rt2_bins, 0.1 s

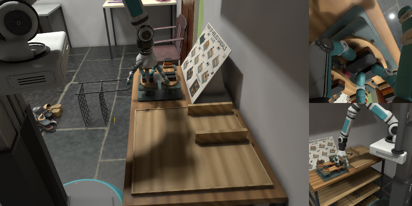R 487 245 894, 4 17 -99, 20 96 17, 39, tips 0 -27 132, 94 -30 142, 17 23 132, -16 22 133, -95 -32 143. Base. Camera 297 -762 1442, 17 81 -56, 97 -24 -4

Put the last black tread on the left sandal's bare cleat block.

0 128 128 131 128 129 128 194 128 128 128 132 126 126 128 128 128 128 128 128 126 127 126 128 128 128
